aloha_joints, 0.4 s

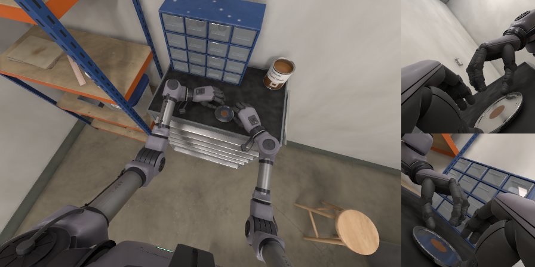R joints 9 1 88 -109 42 109, 580 -64 997, 55 44 -71, 55 45 70, 34, tips 15 20 125, 22 69 126, 5 69 125, -13 70 122, -33 70 110. L joints 35 -1 70 78 -81 -73, 609 18 996, 14 -69 -71, -14 70 -70, 35, tips 14 -19 125, 22 -69 125, 5 -70 125, -13 -70 122, -33 -71 110. Torso joints 512. Base. Camera 214 13 1599, 35 9 -93, 24 -97 0
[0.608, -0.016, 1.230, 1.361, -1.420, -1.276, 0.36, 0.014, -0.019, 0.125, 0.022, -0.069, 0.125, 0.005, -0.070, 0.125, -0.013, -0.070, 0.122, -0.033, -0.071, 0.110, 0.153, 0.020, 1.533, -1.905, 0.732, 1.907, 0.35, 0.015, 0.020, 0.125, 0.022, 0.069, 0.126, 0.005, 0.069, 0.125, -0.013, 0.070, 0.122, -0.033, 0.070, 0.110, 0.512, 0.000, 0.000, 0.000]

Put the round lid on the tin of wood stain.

[0.607, -0.019, 1.401, 1.339, -1.446, -1.107, 0.21, 0.018, -0.027, 0.124, 0.022, -0.070, 0.125, 0.005, -0.070, 0.125, -0.013, -0.070, 0.122, -0.033, -0.071, 0.110, 0.207, 0.050, 1.667, -2.037, 0.816, 2.148, 0.19, 0.018, 0.028, 0.124, 0.022, 0.070, 0.126, 0.005, 0.070, 0.125, -0.013, 0.070, 0.122, -0.033, 0.070, 0.110, 0.512, 0.000, 0.000, 0.000]
